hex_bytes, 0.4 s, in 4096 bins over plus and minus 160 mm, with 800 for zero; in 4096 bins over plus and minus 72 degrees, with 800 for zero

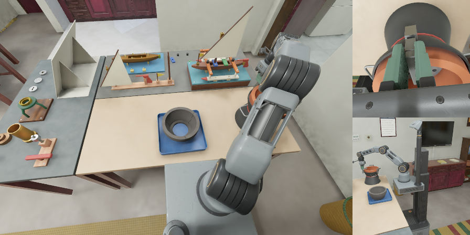R 432 518 566, 0 100 0, 96 0 26, 13. Base. Head -5 57. Camera 739, -1 84 54, 100 1 0

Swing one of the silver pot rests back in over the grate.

7FF7F38358008008009E7800800800800800
